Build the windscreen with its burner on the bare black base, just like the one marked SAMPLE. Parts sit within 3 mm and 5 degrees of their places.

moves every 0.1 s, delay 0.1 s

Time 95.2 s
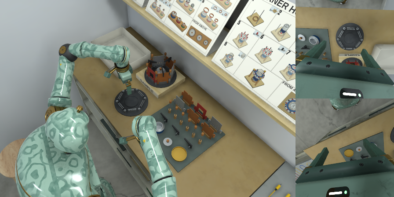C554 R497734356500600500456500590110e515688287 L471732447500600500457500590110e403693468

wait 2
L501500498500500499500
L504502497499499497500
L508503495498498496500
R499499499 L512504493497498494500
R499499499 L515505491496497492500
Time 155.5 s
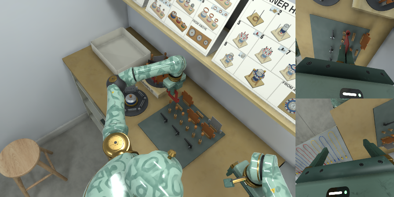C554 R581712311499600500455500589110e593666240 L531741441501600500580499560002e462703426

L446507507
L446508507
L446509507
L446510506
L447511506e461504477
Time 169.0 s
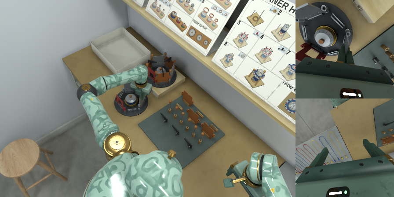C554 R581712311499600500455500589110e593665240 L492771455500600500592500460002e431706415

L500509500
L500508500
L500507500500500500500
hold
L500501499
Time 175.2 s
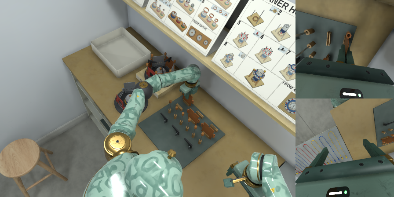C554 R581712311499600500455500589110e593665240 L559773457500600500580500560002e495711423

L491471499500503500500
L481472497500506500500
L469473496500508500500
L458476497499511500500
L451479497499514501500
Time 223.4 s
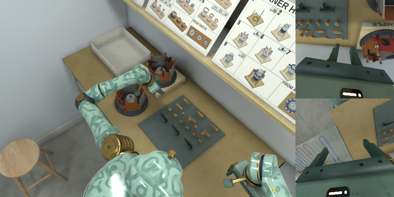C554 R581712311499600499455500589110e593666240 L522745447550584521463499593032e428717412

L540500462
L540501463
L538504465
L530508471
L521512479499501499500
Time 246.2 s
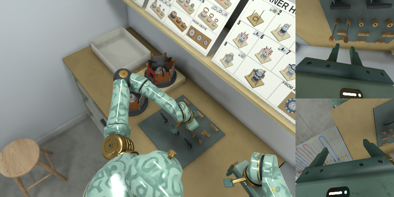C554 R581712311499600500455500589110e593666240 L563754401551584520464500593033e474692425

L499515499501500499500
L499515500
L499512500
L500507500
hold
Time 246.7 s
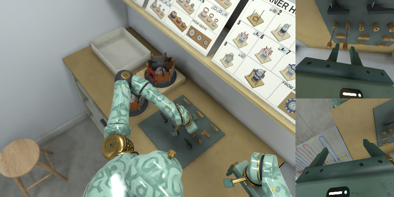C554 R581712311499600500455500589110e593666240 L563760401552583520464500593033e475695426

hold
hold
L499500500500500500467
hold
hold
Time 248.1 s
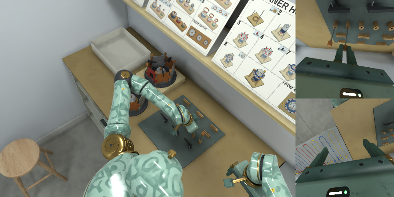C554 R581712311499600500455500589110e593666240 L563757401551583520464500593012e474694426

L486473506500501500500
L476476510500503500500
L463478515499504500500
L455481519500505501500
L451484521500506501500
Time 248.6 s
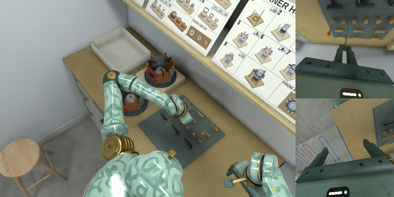C554 R581712311499600500455500589110e593666240 L554744405553583518467500594012e458696425

L450486521500506501500
L449487521500506501500e452544476
L448488521500506501500
L449490521500506500500
L449491521500506501500e472532472
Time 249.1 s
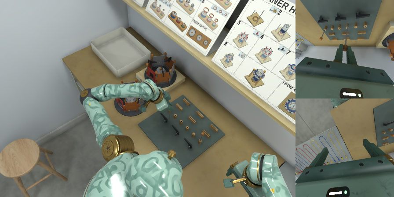C554 R581712311499600500455500589110e593666240 L528736416554583512478500597012e431717414

L448492522500506501500e479525474
L448492522500505501500e482520476
L448493522500505501500e483514478
L449493522500506501500e486508482
L448494522500506502500e487503485
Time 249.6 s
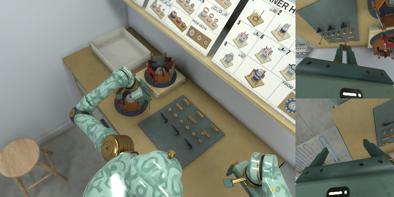C554 R581712311499600500455500589110e593666240 L501731428556583507488500599012e419730400

L448494522500505501500e488498487
L449496521500505501500e486492487
L452499520500505501500e486488488
L462504516501504501500e488489489
L473509511501503501500e491494490
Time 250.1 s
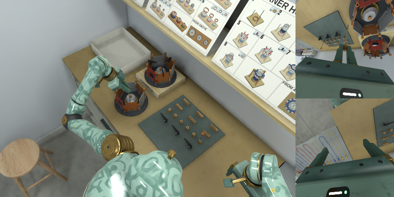C554 R581712311499600500455500589110e593666240 L475729439555583501498500600012e412729393

L484515506
L493517503
L498511501
hold
L500500499
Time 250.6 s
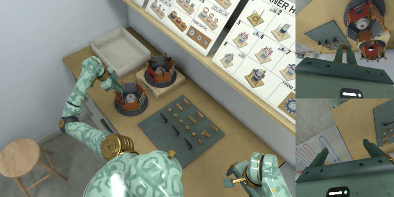C554 R581712311499600500455500589110e593666240 L468735442555584500501499600012e409730389

hold
L500501500
L500507500
L500513500
L500516499
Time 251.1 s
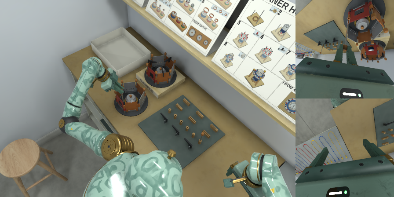C554 R581712311499600500455500589110e593666240 L468737442555584500501499600012e410731389

L500516499e504515496
L500513500e504513497
L500511500
L499508500
L499506499
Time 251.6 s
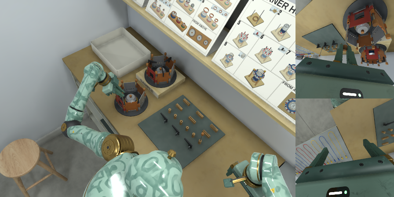C554 R581712311499600500455500589110e593666240 L468744442555584500501499600012e411737387

L500506500
L500508500
L500510500
L500512499
L500515499
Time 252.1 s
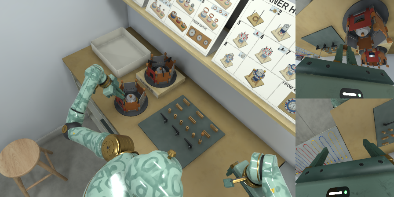C554 R581712311499600500455500589110e593666240 L468749442555584500501499600012e411739385

L500516499e506514496
L499516500
L500515500
L500514500
L500512499
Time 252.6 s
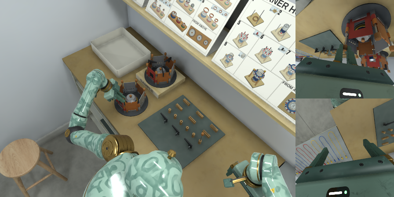C554 R581712311499600500455500589110e593666240 L468757442555584500501499600012e414746383

L500510499e499502495
L500508500e497499496
L499504500
hold
L499500499500500500500
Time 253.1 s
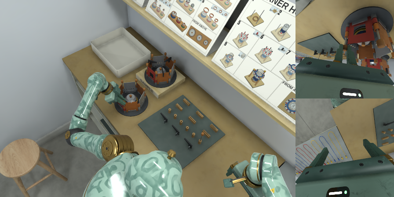C554 R581712311499600500455500589110e593666240 L468762442555584500501499600012e414747381

hold
L500500500500500500518
hold
hold
hold
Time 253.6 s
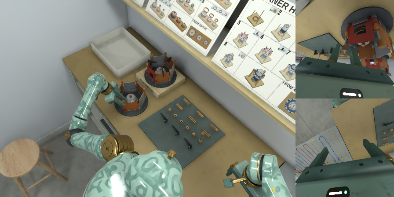C554 R581712311499600500455500589110e593666240 L468762442555583501501499600030e414747381

hold
hold
L500498499
L500490499
L502482499
L509477495
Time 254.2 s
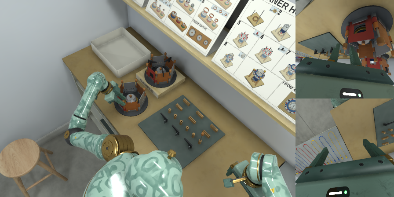C554 R581712311499600500455500589110e593666240 L468759442555584500501499600030e413746381

L518477491e497489507
L529479485500499500500e501494508
L539482481500498500500e503494510
L546486478e505494513
L549490476499499499500e507494516
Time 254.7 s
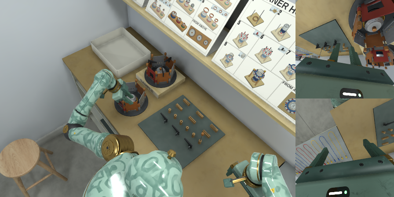C554 R581712311499600500455500589110e593666240 L482749435555584502499499600030e412740385

L550493475499498499500e510494519
L550495475500498499503e513492522
L550496475500499499500e515490525
L550497476500499499500e518485529
L551498476500499500500e521479533
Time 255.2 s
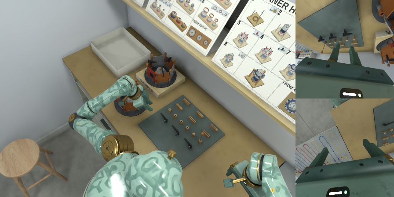C554 R581712311499600500455500589110e593666240 L508746422555584502496499600030e418736396

L551499475500498500500
L550499475500498499500
L550499476500498499500
L550499476500498499500
L550499476
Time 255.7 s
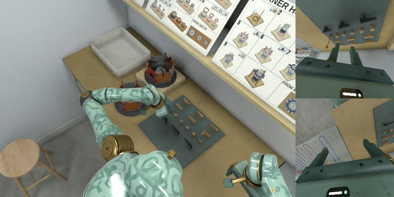C554 R581712311500600499455500589110e593666240 L534746409554584504493500600033e432718415

L551499475500499499500e558448523
L551499476500498499500e562455516
L550501476e564462508
L548502476500499499500e563469502
L538506481500499499500
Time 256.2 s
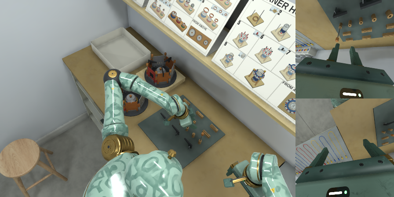C554 R581712311499600499455500589110e593665240 L560747396554584505490500600033e463692425

L529510486500499499500
L517514493
L508516497
L502511500
hold
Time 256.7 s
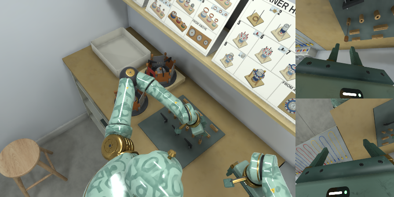C554 R581712311499600499455500589110e593666240 L571754391554584506489500599033e481688424

hold
hold
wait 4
L499505500
L499511500500500499500
L499514500
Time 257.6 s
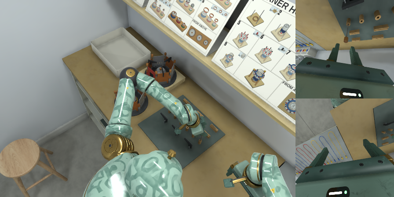C554 R581712311499600500455500589110e593666240 L571755391554584506489500599033e481689424

L500514500
L500511499
L500507499
hold
hold
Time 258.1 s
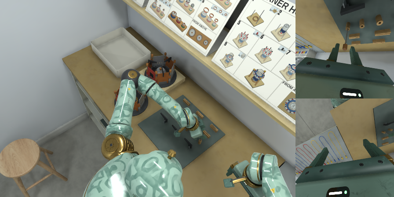C554 R581712311499600500455500589110e593666240 L571761391555584506489500599033e482693425

hold
L499499500501500500467
hold
L500500500
hold
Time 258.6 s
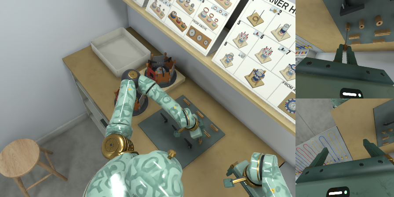C554 R581712311499600500455500589110e593666240 L571761391555583507489499599013e482693425

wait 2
L500499500
L500497500
L499490500
L499482499
L498475500e493486498
L496471501
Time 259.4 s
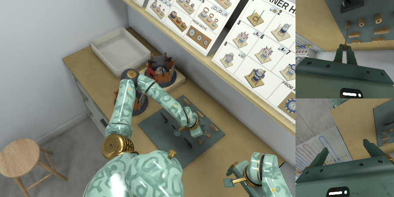C554 R581712311499600500455500589110e593666240 L571757391555583507489499599013e481691425

L490473506
L481476512
L470479519499500500500
L462480524
L458483527
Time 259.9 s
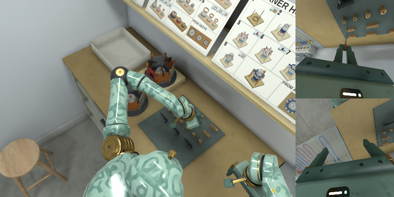C554 R581712311499600500455500589110e593666240 L563744396555583506489500599013e468689425

L456486528
L455488528
L455488528
L455490529
L455491529e470537481
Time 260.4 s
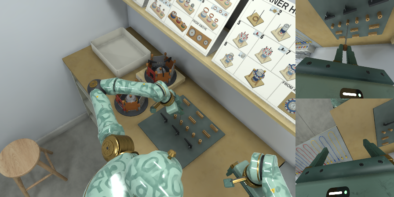C554 R581712311499600500455500589110e593666240 L541736411556583506489500599013e441707420

L455492529e474536480
L455492530e480529481
L454492530e483521482
L454493529e485518483
L454493530e487513485
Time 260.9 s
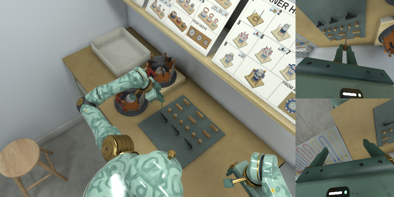C554 R581712311499600500455500589110e593666240 L517731426555583506489500599013e427724410

L454494530e489509487
L456497528e491507489
L460500526e493506491
L468505521
L477510515
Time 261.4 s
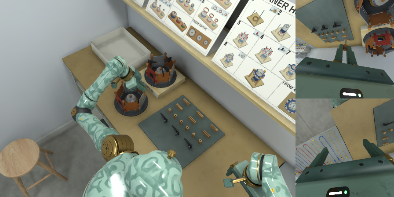C554 R581712311499600500455500589110e593666240 L495729441555583506489500599013e421730403

L487515508
L494516503
L498511501
hold
hold
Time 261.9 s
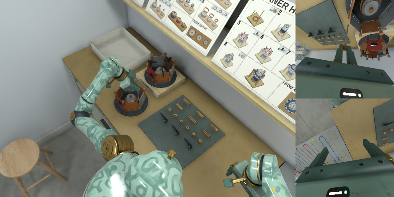C554 R581712311499600500455500589110e593666240 L489735445555583507489500599013e419734399

hold
L500506500e502505499
L500513500500500501500e503511497
L500516500e502512495
L500516500e498508493
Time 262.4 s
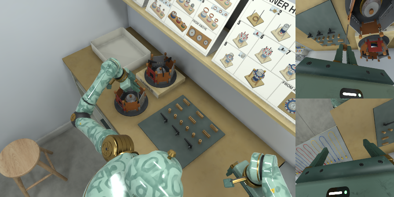C554 R581712311499600500455500589110e593666240 L489738445554584507488499599013e420736399

L500513500e495503493
L500510499e496501495
L500507499
L499506500
L499507500
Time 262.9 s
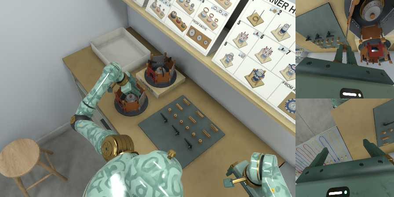C554 R581712311499600500455500589110e593666240 L489745445554584507488499599013e419738396

L500508500
L500510499
L500512499
L500514500
L500516500e497504493
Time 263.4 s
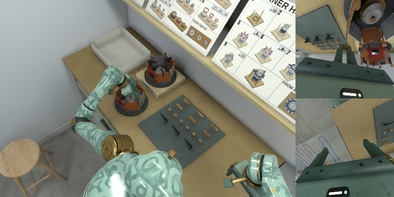C554 R581712311499600500455500589110e593666240 L489750445554584507488499599013e419741394

L499515500e496504492
L499515499
L500514499
L500513499e498503495
L500510500e496500495
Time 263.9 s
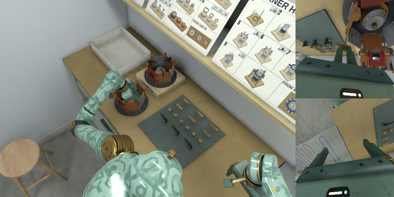C554 R581712311499600500455500589110e593666240 L489758445554584507489499599013e418744391

L499507500e496498497
Le498499498
L500501500
hold
hold
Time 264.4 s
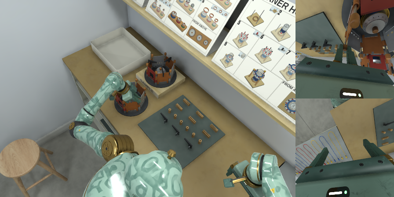C554 R581712311499600500455500589110e593665240 L489761445554584507488499599013e417744390

L500500500500500500517
L500499500
hold
L500497500
L500490500500499500500
